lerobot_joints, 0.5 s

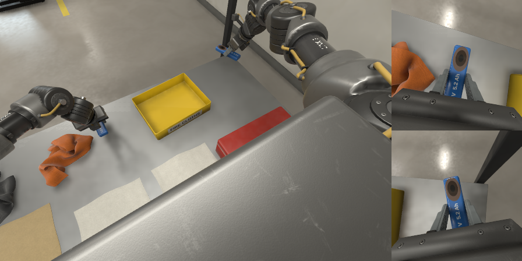R joints 75 40 -97 21 -47 25 63, 689 -580 111, 45 14 -88, 31 -95 0, 38. L joints 70 12 -92 65 -58 -33 136, 661 118 53, 41 1 -91, 4 -100 0, 38. Torso joints 825. Base. Head -31 61. Camera 107 -34 703, 41 -25 -88, -52 -86 0
{"right_j1.pos": 74.8, "right_j2.pos": 40.0, "right_j3.pos": -97.0, "right_j4.pos": 20.8, "right_j5.pos": -47.4, "right_j6.pos": 25.5, "right_j7.pos": 63.5, "right_grip.pos": 34, "left_j1.pos": 69.8, "left_j2.pos": 12.3, "left_j3.pos": -92.1, "left_j4.pos": 64.8, "left_j5.pos": -58.4, "left_j6.pos": -33.4, "left_j7.pos": 135.9, "left_grip.pos": 34, "t1.pos": 824.9, "forward.pos": 0.0, "left.pos": 0.0, "turn_left.pos": 0.0, "pan.pos": -31.1, "tilt.pos": 61.0}

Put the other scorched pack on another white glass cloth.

{"right_j1.pos": 74.5, "right_j2.pos": 39.5, "right_j3.pos": -98.4, "right_j4.pos": 19.9, "right_j5.pos": -46.3, "right_j6.pos": 26.8, "right_j7.pos": 64.3, "right_grip.pos": 30, "left_j1.pos": 69.5, "left_j2.pos": 12.2, "left_j3.pos": -92.5, "left_j4.pos": 64.4, "left_j5.pos": -57.7, "left_j6.pos": -33.3, "left_j7.pos": 135.5, "left_grip.pos": 30, "t1.pos": 854.0, "forward.pos": 0.0, "left.pos": 0.0, "turn_left.pos": 0.0, "pan.pos": -31.1, "tilt.pos": 61.0}
